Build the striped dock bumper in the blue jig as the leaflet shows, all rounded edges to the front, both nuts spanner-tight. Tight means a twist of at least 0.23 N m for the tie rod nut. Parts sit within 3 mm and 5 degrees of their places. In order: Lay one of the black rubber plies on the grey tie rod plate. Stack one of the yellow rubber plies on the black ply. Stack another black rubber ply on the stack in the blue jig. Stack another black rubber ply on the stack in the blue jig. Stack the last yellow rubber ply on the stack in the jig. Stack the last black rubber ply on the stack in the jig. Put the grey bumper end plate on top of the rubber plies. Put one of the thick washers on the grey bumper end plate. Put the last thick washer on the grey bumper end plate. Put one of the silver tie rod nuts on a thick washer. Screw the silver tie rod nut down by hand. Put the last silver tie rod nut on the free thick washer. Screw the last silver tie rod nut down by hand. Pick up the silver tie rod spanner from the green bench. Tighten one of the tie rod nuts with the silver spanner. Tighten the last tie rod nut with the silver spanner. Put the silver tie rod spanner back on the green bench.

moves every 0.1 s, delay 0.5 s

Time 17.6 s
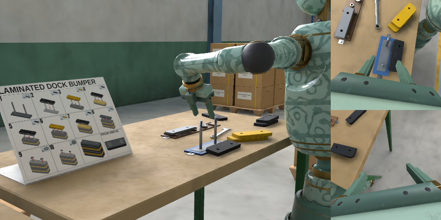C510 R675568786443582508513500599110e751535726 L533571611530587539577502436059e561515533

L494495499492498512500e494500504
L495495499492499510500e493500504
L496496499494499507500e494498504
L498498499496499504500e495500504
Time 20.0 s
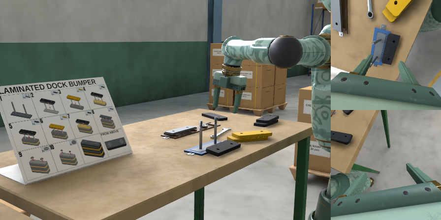C510 R701568789443582507513500599110e777535729 L553566612489599509577514438073e582512538

hold
L500505500
L501512500
L501523500
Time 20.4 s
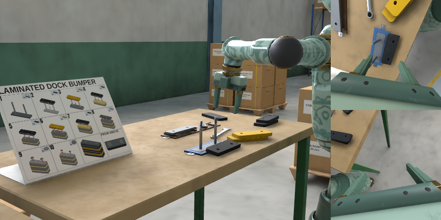C510 R701568789443582508513500599110e777535729 L552566612489599509577514438073e582512538

L500533500
L500542499
L500547499
L500544500
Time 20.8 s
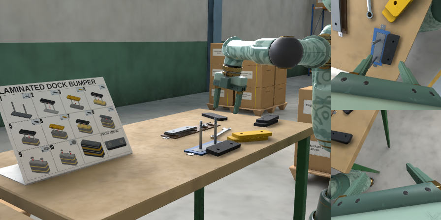C510 R701568789443582508513500599110e777535729 L552567612489599509577514438073e582512538

L500536500e491505506
L501526500501501500500e494506505
L501518500
L501513499
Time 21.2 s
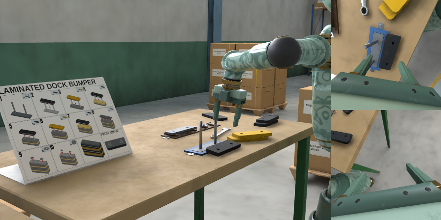C510 R701568789443582508513500599110e777535729 L552581612489599509577514438073e581512539

L500510499
L500506500
hold
hold
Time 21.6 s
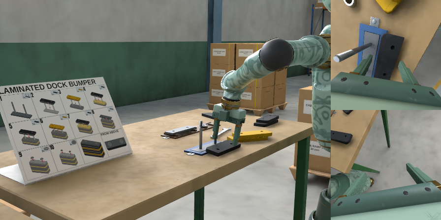C510 R701568789443582508513500599110e777535729 L552597612490599509577514438073e577514543

L500499500500500500476
hold
hold
hold
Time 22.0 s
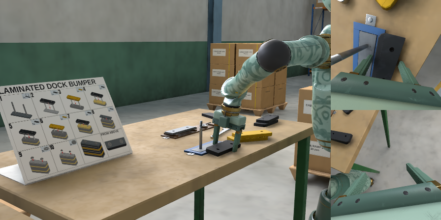C510 R701568789443582508513500599110e777535729 L552602612489599510577514438073e575514544

L500499500
L500494500500500500493
L500485500
L501473499
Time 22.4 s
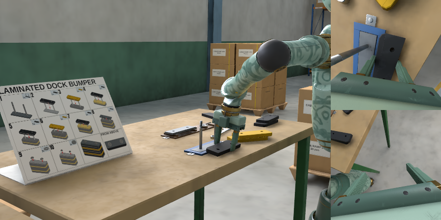C510 R701568789443582508513500599110e777535729 L552601612489599510577514438055e575514544

L500462499
L500453500
L500447500500499500500e512499491
L499446500500495499500e507501495
L498450500501489498500e502501499
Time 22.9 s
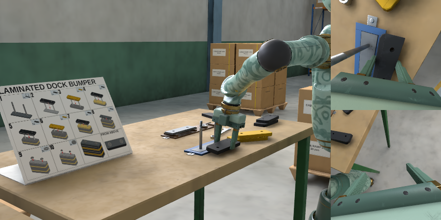C510 R701568789443582508513500599110e777535729 L552599612489599510577514438054e576514543

L496467500502479497500
L495486501502471496500
L494497501502467496500
L494500500502467496500
